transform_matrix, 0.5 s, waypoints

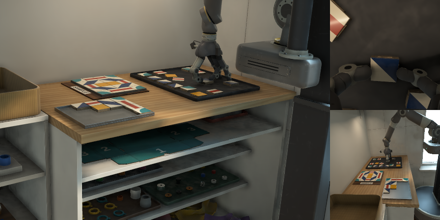R 590 -154 15, 0 0 -100, -1 -100 0, 41, tips 0 -35 158, 30 111 168, 0 30 160, -30 110 168. Base. Camera -820 1243 498, 73 -61 -30, -63 -78 4
matrix: 1.000 -0.006 0.002 0.590 -0.006 -1.000 -0.002 -0.154 0.002 0.002 -1.000 0.015; gripper: 0.041; thumb: 0.000 -0.035 0.158; index: 0.030 0.111 0.168; middle: 0.000 0.030 0.160; ring: -0.030 0.110 0.168
base: 0.000 0.000 0.000

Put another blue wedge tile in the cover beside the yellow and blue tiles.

matrix: 1.000 -0.007 -0.004 0.590 -0.007 -1.000 0.008 -0.152 -0.005 -0.008 -1.000 0.019; gripper: 0.027; thumb: 0.000 -0.028 0.156; index: 0.030 0.100 0.175; middle: 0.000 0.018 0.156; ring: -0.030 0.100 0.174
